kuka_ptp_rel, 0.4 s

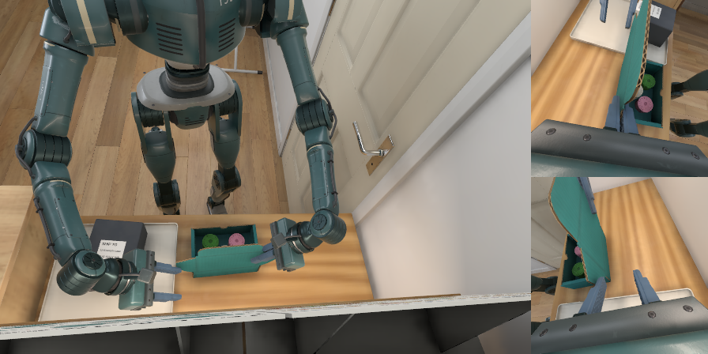R joints 38 29 -29 68 81 -76 -69, 563 -174 124, 15 69 -71, 98 -22 0, 48. L joints 55 7 -41 46 75 -84 -83, 565 25 129, -14 -62 -77, -97 22 0, 2. Torso joints 494. Base. Camera 763 -159 875, -46 32 -83, 36 92 16

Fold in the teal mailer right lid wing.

R: PTP_REL {A1 -5.46, A2 1.97, A3 0.15, A4 10.13, A5 -1.33, A6 1.66, A7 5.66}
L: PTP_REL {A1 0.08, A2 -0.06, A3 0.03, A4 -0.32, A5 0.05, A6 0.00, A7 -0.22}
L: GRIP(0.0)
